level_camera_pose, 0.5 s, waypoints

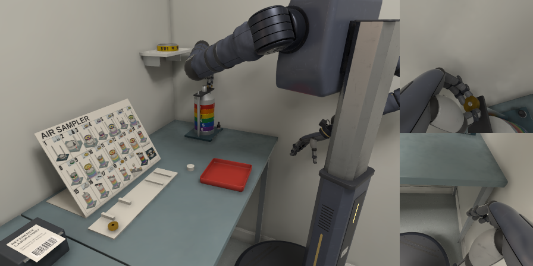R 476 585 1066, -25 93 -28, -59 8 80, 96, tips 15 -12 123, 21 106 124, 4 106 125, -13 107 122, -28 104 102. L 47 316 1378, 0 100 -1, -22 -1 -98, 19, tips 23 -30 124, 22 -67 125, 6 -61 123, -10 -43 56, -22 -42 51. Camera 572, 0 40 92, 100 1 0
R619646517475593472441508580096t500500500i500500500m500500500r500500500l500500500 L512579594500600499478499402019t500500500i500500500m500500500r500500500l500500500

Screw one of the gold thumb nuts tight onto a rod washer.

L512579595500600499468499405004t490463482i498521493m500511495
